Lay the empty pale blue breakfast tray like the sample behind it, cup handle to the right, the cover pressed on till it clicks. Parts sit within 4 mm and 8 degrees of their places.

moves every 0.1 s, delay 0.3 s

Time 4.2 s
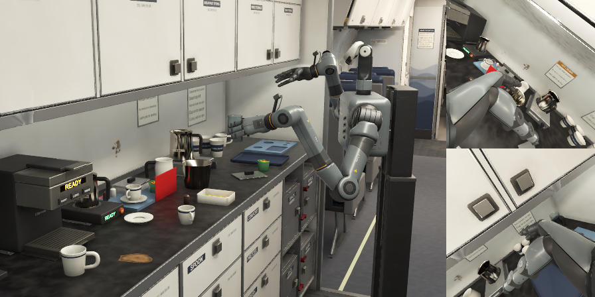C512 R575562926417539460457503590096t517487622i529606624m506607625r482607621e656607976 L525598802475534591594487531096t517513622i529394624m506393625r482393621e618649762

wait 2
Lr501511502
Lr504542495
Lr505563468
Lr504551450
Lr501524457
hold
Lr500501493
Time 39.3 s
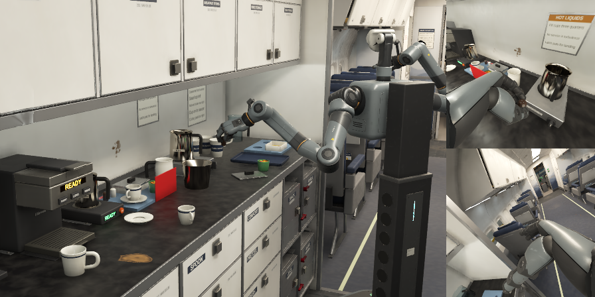C512 R700549980421539547552503585096t517487622i529606623m506607625r482607621e786594940 L505621864472576558591501542015t517469623i525437624m506437624r486457556e606630804

L513499552500510500500e480499514
L516499551500510500500e482499513
L519500550500510500500e483500516
L523500549501510500500e486501517
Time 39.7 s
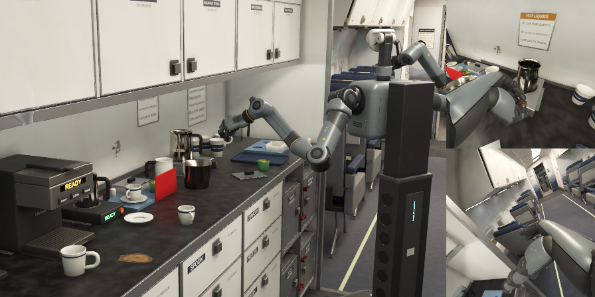C512 R700549980421539547552503585096t517487622i529606623m506607625r482607621e786594940 L509621887481577561596501529015t517469623i525437624m506437624r486457556e597631811

L525499548501510500500e487501517
L528499546500509500500e488501518
L530500544500509500500e489501519
L532500543500510499500e490501519
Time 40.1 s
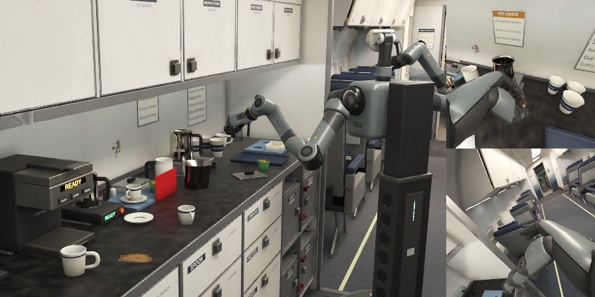C512 R700549980421539547552503585096t517487622i529606623m506607625r482607621e786594940 L518621908490577563599501515015t517469623i525437624m506437624r486457556e591631818

L533500542500510499500e490501520
L534500541500509500500e491502521
L535500541501509500500e492502523
L534500542501510500500
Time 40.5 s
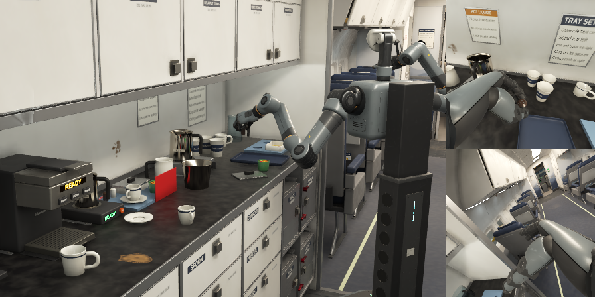C512 R700549980421539547552503585096t517487622i529606623m506607625r482607621e786594940 L531621928499577564600500501015t517469623i525437624m506437624r486457556e586631826

L533500542500510500500
L532499543500509500500
L532499544500509499500
L530500545500510499500
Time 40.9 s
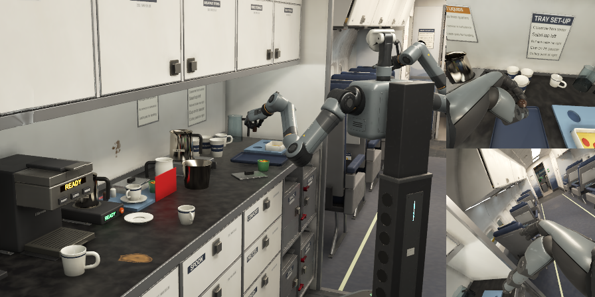C512 R700549980421539547552503585096t517487622i529606623m506607625r482607621e786594940 L546621946507577564599501488015t517469623i525437624m506437624r486457556e582632837

L528500545500510500500e495496535
L526500547501509500500e496494536
L523501548501509500500
L521506549500510500500
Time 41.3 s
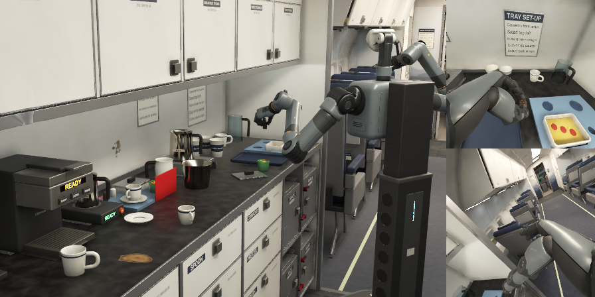C512 R700549980421539547552503585096t517487622i529606623m506607625r482607621e786594940 L560621965517577562596500474015t517469623i525437624m506437624r486457556e580631853

L521512548500510500500
L520518547501509499500
L519522546501509500500
L518525544501509500500
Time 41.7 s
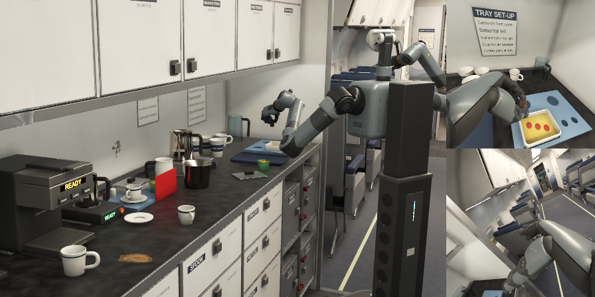C512 R700549980421539547552503585096t517487622i529606623m506607625r482607621e786594940 L570623986525577559592500460015t517469623i525437624m506437624r486457556e580628869

L517527543501509500500
L517530542500509500500e509491527
L516531541500509500500
L515530539501509499500
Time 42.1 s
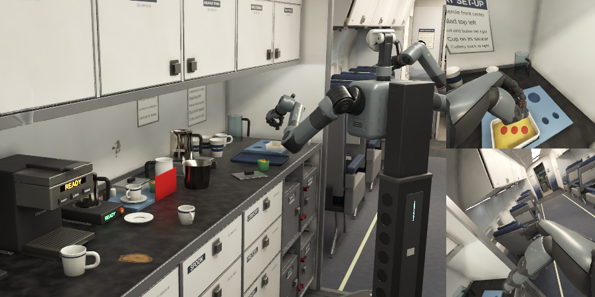C512 R700549980421539547552503585096t517487622i529606623m506607625r482607621e786594940 L578632999533577555585500448015t517469623i525437624m506437624r486457556e584626882

L514527536501508499500
L511521527501506500500
L507514518500503500500
L503508508500501500500
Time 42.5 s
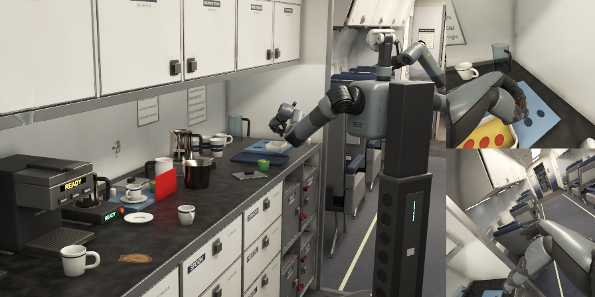C512 R700549980421539547552503585096t517487622i529606623m506607625r482607621e786594940 L586645999541577550577500437015t517469623i525437624m506437624r486457556e590621895

hold
hold
hold
hold
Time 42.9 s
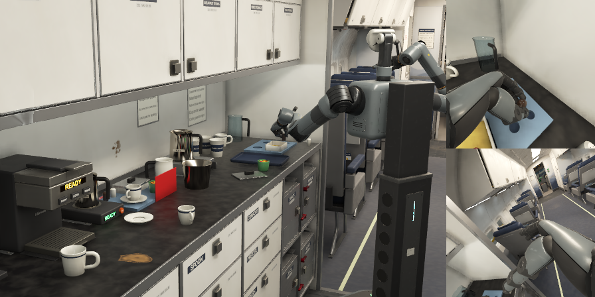C512 R700550981421539547552503585096t517487622i529606623m506607625r482607621e786594940 L589650999543577548574500433015t517469623i525437624m506437624r486457556e593619900

hold
hold
hold
L500500500
L502501501
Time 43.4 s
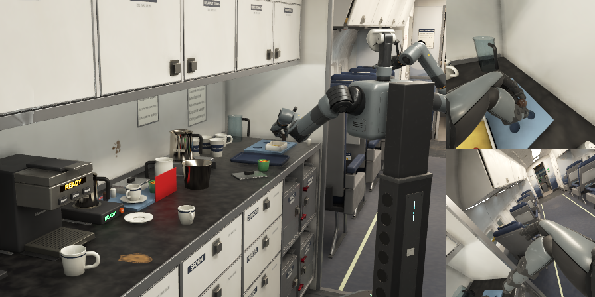C512 R700549980421539547552503585096t517487622i529606623m506607625r482607621e786594940 L589650999543577548574501433015t517469623i525437624m506437624r486457556e593619899

L504502503
L504503503
L504502503
L504502503
L504503503
L504503503
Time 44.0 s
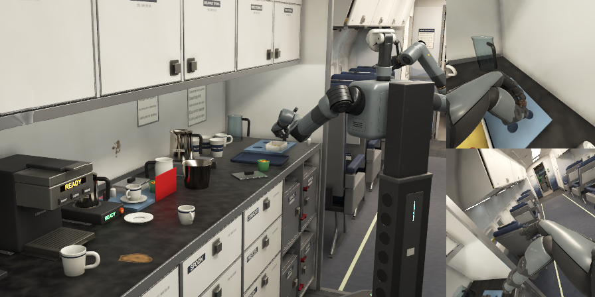C512 R700549980421539547552503585096t517487622i529606623m506607625r482607621e786594940 L590651999543577548574500433015t517469623i525437624m506437624r486457556e594619901

L504502503
L504502503500501500500
L504503502
L504503502
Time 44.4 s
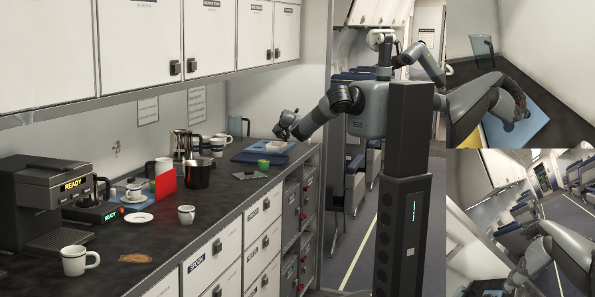C512 R700549980421539547552503585096t517487622i529606623m506607625r482607621e786594940 L592652999543577548574500433015t517469623i525437624m506437624r486457556e596618902

L503504502
L502504502
L501505501
L501505500
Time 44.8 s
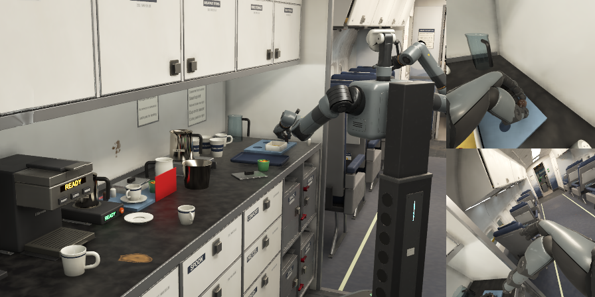C512 R700549980421539547552503585096t517487622i529606623m506607625r482607621e786594940 L593654999543577548574500433015t517469623i525437624m506437624r486457556e597618903

L500505500
L500504500
L500503500
L500504500
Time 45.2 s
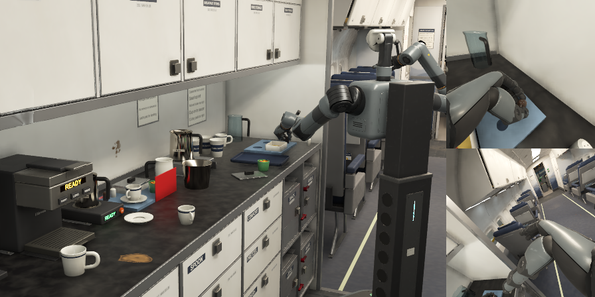C512 R700549980421539547552503585096t517487622i529606623m506607625r482607621e786594940 L594656999543577548574500433015t517469623i525437624m506437624r486457556e598618904

L500505500
L500500500
hold
hold
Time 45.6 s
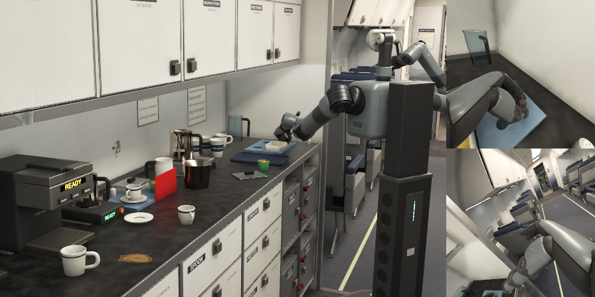C512 R700549980421539547552503585096t517487622i529606623m506607625r482607621e786594940 L594657999543576548574501433015t517469623i525437624m506437624r486457556e599618904

hold
hold
hold
L500500500t500491498i500505499m500504499
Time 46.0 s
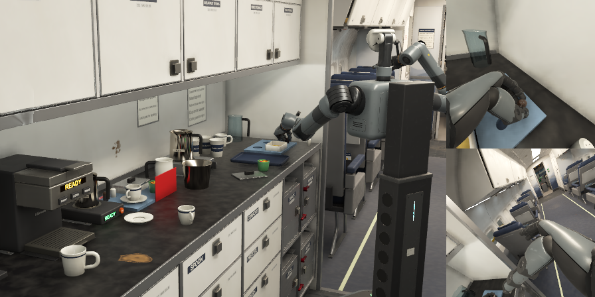C512 R700550980421539547552503585096t517487622i529606623m506607625r482607621e786594940 L594657999543577548574501433015t517469623i525437624m506437624r486457556e598618904

L500499500t500497500i500502500m500501500
Lt500501500i500499500m500499500
Lt500501500i500499500m500499500
Lt500502500i500498500m500498500
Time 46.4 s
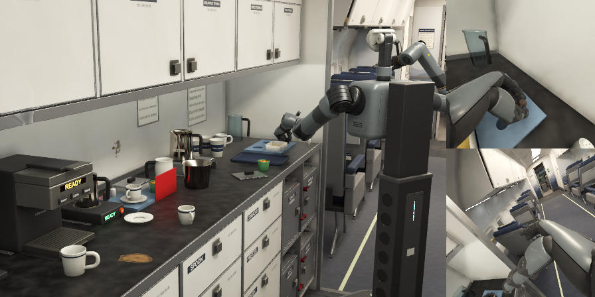C512 R700549980421539547552503585096t517487622i529606623m506607625r482607621e786594940 L594657999543577548574501433016t517469624i525437625m506437624r486457556e598618904

Lt500502500i500498500m500497500
Lt500505500i500495500m500495500r500501502
L500499500r500501505
L500494500m500498500r500502506
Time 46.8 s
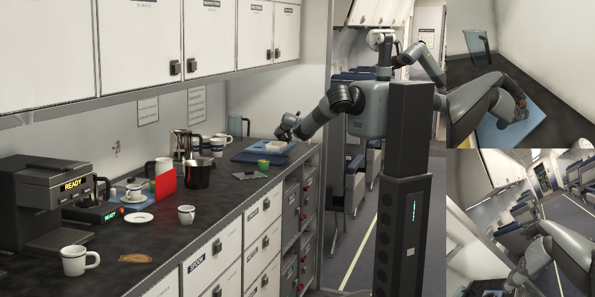C512 R700549980421539547552503585096t517487622i529606623m506607625r482607621e786594940 L594656999543577548574500433020t517471624i525435625m506435624r486457556e598618904

L500488499r500502506
L503479498500501500500r500501505
L508473497499502501500e488494498
L520476493497505502500r500500502
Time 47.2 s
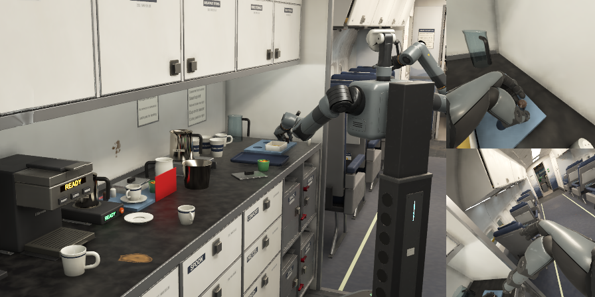C512 R700549980421539547552503585096t517487622i529606623m506607625r482607621e786594940 L594655999543577548574500433029t517476624i526430625m506431624r487459562e598618904

L533483488496508504500t500502500i500498500m500498500
L539492486496509504500t500503500m500497500r500500501
L537497487496508504500i500498500
L530500489497506503500
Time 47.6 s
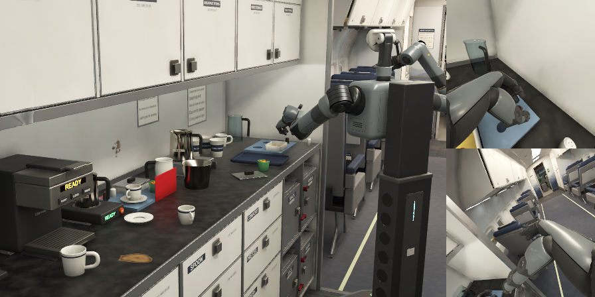C512 R700549980421539547552503586096t517487622i529606623m506607625r482607621e786594940 L600645999544579543570500429029t517476624i526430625m506431624r487460566e594617902

L521500492498504502500
L511500496
L504500499499501500500
L500500500
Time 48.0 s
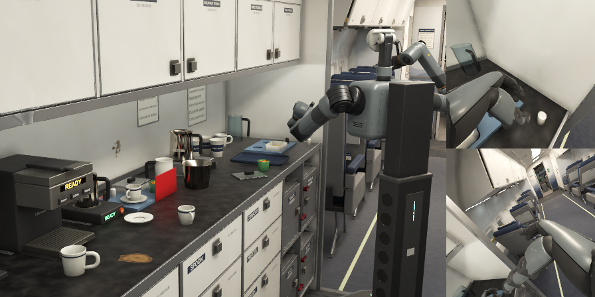C512 R700549980421539547552503585096t517487622i529606623m506607625r482607621e786594940 L614644999543583535563500422034t516479624i526428625m506428625r487460567e595619901

hold
hold
hold
hold
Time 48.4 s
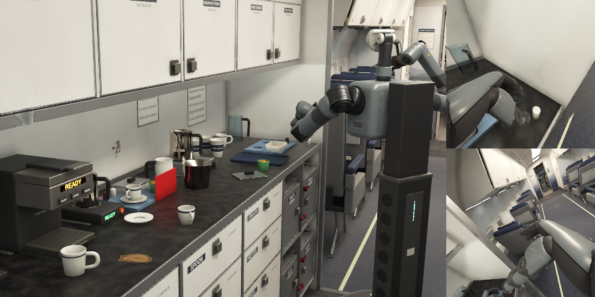C512 R700549980421539547552503585096t517487622i529606623m506607625r482607621e786594940 L616644999543584534562500421034t516479624i526428625m506428625r487460567e595619901

L506506505
L512512510e504493508
L514516511500501501500e503491510
L512518510e507495508
L510520508e511500506
